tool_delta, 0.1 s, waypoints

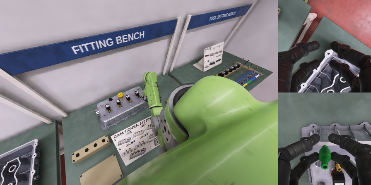R 77 680 467, 1 100 0, -86 1 -50, 13, tips 19 -15 147, 18 14 146, -18 17 147, -18 -17 147. L -461 647 -282, 0 100 0, -46 0 -89, 16, tips 18 16 147, 18 -16 147, -18 -16 147, -18 17 147. Base. Head -38 52. Camera 814, 0 78 62, 100 0 0

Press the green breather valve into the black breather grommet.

R444586485499499501501t500501500i500500500m500479491r500521491 L500500500500500502501t500500500i500500500m500500500r500500500 B500500500 E502500
